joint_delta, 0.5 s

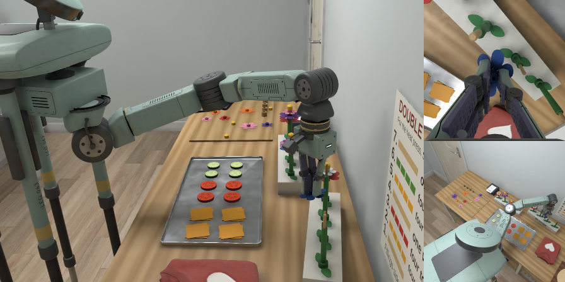R joints -37 105 83 68 79 102 92, 835 19 966, 0 0 -100, 82 -57 0, 10. Torso joints 615. Base. Camera 1001 -860 1479, -39 83 -40, 91 40 -7

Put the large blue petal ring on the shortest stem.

R497496502505502496502499 B500500500
